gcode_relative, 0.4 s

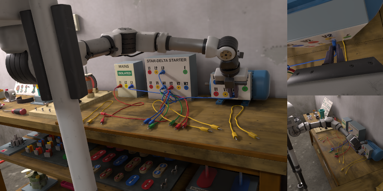R 675 -529 64, 48 -14 -86, -29 -96 -1, 10. Base. Camera -287 -426 343, 93 26 -26, 24 -97 -11

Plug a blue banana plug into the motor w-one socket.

G91 G1 X0.0 Y0.0 Z0.0 A0.0 B0.0 C0.0 S23.5
